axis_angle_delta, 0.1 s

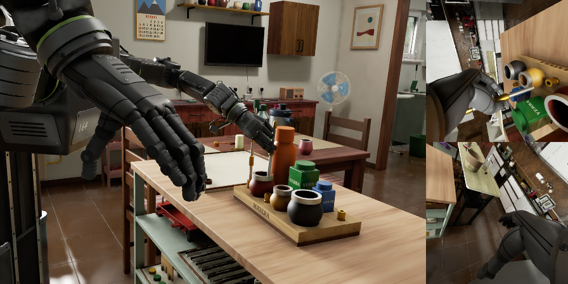R 355 -423 313, 2 1 -100, 98 -18 1, 81, tips 13 -17 100, 18 95 101, 3 95 102, -10 96 99, -24 93 82. L 505 261 196, 73 24 -64, -31 95 0, 10, tips 13 -26 104, 19 -49 106, 5 -49 105, -9 -36 47, -18 -36 43. Base. Camera 458 -749 426, -11 97 -21, 99 12 4

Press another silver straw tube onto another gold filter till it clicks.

right position: 0.0 0.0 0.0; rotation: -0.20 -0.98 0.04 0.1; thumb: 0.0 0.0 0.0; index: 0.0 0.0 -0.1; middle: 0.0 0.1 0.0; ring: 0.0 -0.1 0.0; little: 0.0 0.0 0.0
left position: -0.1 -0.2 -3.3; rotation: 0.25 -0.62 -0.75 0.5; gripper: 0.0; thumb: 0.1 -1.1 -0.3; index: -0.1 0.6 -0.2; middle: 0.0 0.5 -0.2; ring: 0.0 0.0 0.0; little: 0.0 0.0 0.0
base: 0.0 0.0 0.0
